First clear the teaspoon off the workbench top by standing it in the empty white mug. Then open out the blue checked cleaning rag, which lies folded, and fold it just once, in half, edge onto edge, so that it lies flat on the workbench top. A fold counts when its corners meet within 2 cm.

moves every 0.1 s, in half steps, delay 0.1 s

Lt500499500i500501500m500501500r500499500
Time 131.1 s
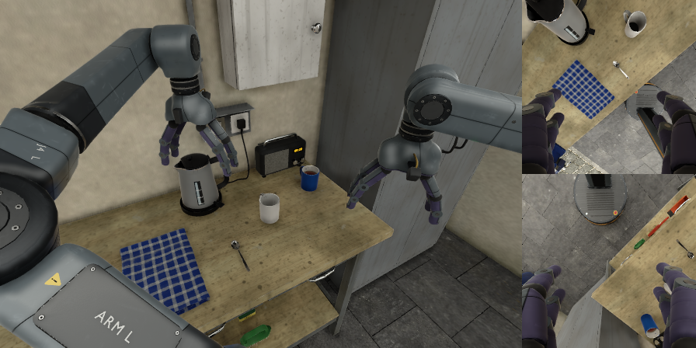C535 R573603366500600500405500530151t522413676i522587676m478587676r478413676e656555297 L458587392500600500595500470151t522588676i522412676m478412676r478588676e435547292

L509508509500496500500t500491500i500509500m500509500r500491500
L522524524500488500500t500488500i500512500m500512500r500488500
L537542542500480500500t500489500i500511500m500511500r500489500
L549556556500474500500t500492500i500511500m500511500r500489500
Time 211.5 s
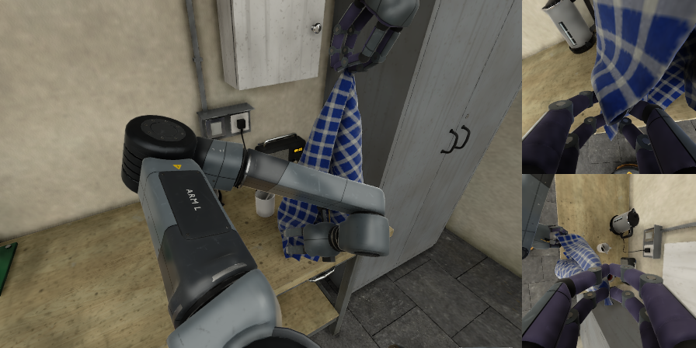C535 R546533405465587535458452577000t522495676i522507677m478509677r478490676e628520303 L522649377454570555589534531000t522506677i522487676m478491677r478506677e457554341

hold
hold
hold
hold
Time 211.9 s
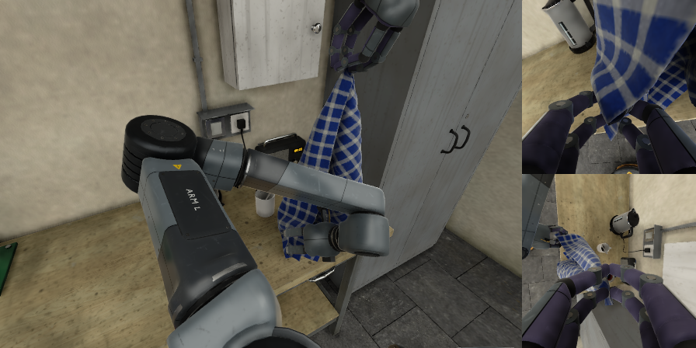C535 R546533405465587535458452577000t522495676i522507677m478509677r478490676e628520303 L522649377454570555589534531000t522506677i522487676m478491677r478506677e457554341

hold
hold
hold
hold
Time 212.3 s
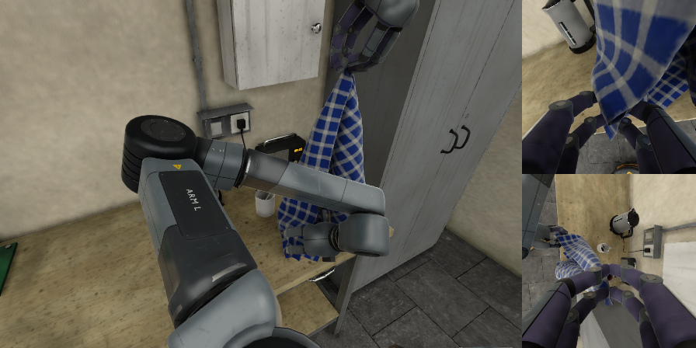C535 R546533405465587535458452577000t522495676i522507677m478509677r478490676e628520303 L522649377454570555589534531000t522506677i522487676m478491677r478506677e457554341

hold
hold
hold
hold
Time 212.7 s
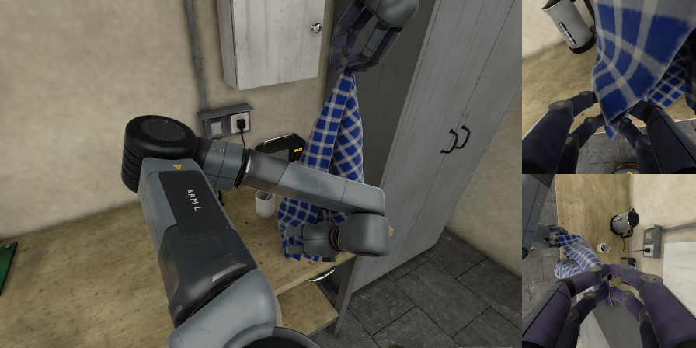C535 R546533405465587535458452577000t522495676i522507677m478509677r478490676e628520303 L522649377454570555589534531000t522506677i522487676m478491677r478506677e457554341

hold
hold
hold
hold
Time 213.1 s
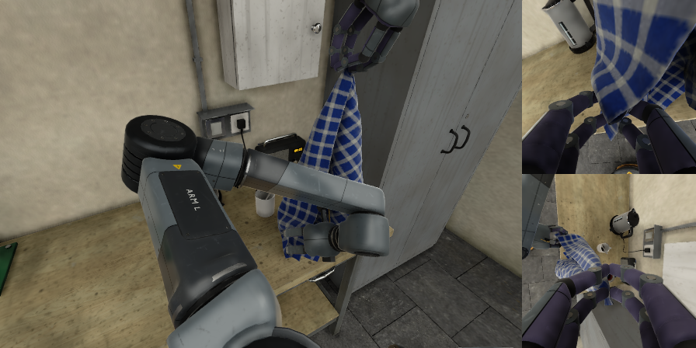C535 R546533405465587535458452577000t522495676i522507677m478509677r478490676e628520303 L522649377454570555589534531000t522506677i522487676m478491677r478506677e457554341

hold
hold
hold
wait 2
R502500499 L492492496496504498500
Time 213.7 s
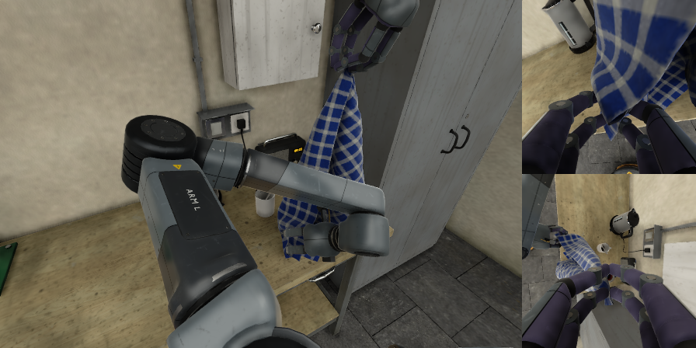C535 R546533405465587535458452577000t522495676i522507677m478509677r478490676e628520303 L522649377454570555589534531000t522506677i522487676m478491677r478506677e457554341

R503502498 L483482490493508497500
R502502496499502498500 L473470480489512495500
R502504496496500498500 L467462474487516495500
R504504495 L464458474485518493500
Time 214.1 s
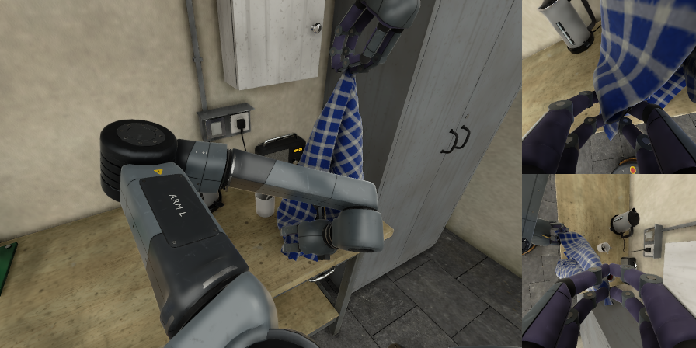C535 R547533405466588534458453578000t522495676i522507677m478509677r478490676e628521303 L518644375460574554592533522000t522506677i522487676m478491677r478506677e443554330

R504506495497500500500 L464460474485518493500
R506506498 L465460475485518496500
R508506497499500498500 L465460475485518496500
R508506497496500498500 L467462474485518493500
